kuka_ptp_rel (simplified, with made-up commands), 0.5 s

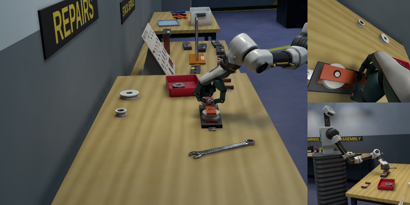R joints 23 3 76 -30 -83 63, 524 -347 48, -1 0 -100, 43 -90 0, 13, tips 17 27 106, 17 67 107, 7 43 71, -10 40 61, -22 41 54. Torso joints 441. Base. Camera 1541 541 534, -62 -71 -33, -75 66 -4

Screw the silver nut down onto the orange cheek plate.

PTP_REL {A1 -6.05, A2 14.37, A3 11.29, A4 44.78, A5 11.43, A6 -56.39}
GRIP(12.7)
SET_middle({middle_x 0.0, middle_y -0.3, middle_z 0.9})
SET_ring({ring_x 0.1, ring_y -0.2, ring_z 2.7})
SET_little({little_x 1.0, little_y -1.1, little_z 3.4})
